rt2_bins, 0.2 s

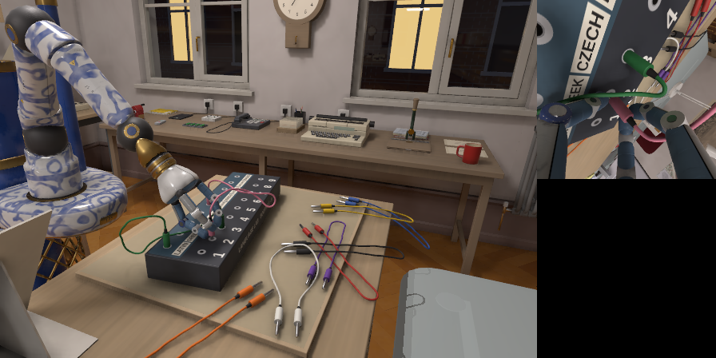R 662 -22 108, 69 10 -72, 71 10 70, 18, tips 0 -32 149, 6 8 146, -8 4 146. Base. Camera 1095 -556 478, -45 82 -36, 87 49 1

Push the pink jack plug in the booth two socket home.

0 128 128 125 128 128 128 212 128 128 128 125 123 124 132 123 124 128 128 128
